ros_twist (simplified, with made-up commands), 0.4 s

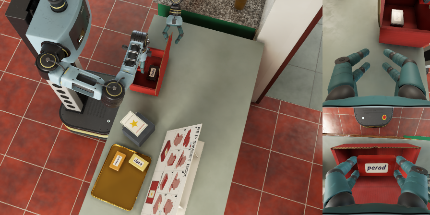R 370 25 110, 0 0 -100, 2 100 0, 81, tips 19 -48 131, 19 49 131, -19 49 131, -19 -48 131. L 487 217 54, 8 -73 -68, -99 -11 0, 30, tips 18 23 131, 19 -23 131, -19 -23 131, -19 23 131. Base. Camera 657 -760 1685, -8 34 -94, 97 23 0

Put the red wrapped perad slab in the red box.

right_twist: {linear: {x: -0.004, y: -0.003, z: -0.148}, angular: {x: 0.00, y: 0.00, z: 0.00}}
right_gripper: {position: 0.066}
right_thumb: {thumb_x: 0.000, thumb_y: 0.000, thumb_z: 0.000}
right_index: {index_x: 0.000, index_y: 0.000, index_z: 0.000}
right_middle: {middle_x: 0.000, middle_y: 0.000, middle_z: 0.000}
right_ring: {ring_x: 0.000, ring_y: 0.000, ring_z: 0.000}
left_twist: {linear: {x: 0.000, y: 0.000, z: 0.000}, angular: {x: 0.00, y: 0.00, z: 0.00}}
left_gripper: {position: 0.030}
left_thumb: {thumb_x: 0.000, thumb_y: 0.000, thumb_z: 0.000}
left_index: {index_x: 0.000, index_y: 0.000, index_z: 0.000}
left_middle: {middle_x: 0.000, middle_y: 0.000, middle_z: 0.000}
left_ring: {ring_x: 0.000, ring_y: 0.000, ring_z: 0.000}
cmd_vel: {linear: {x: 0.000, y: 0.000}, angular: {z: 0.000}}
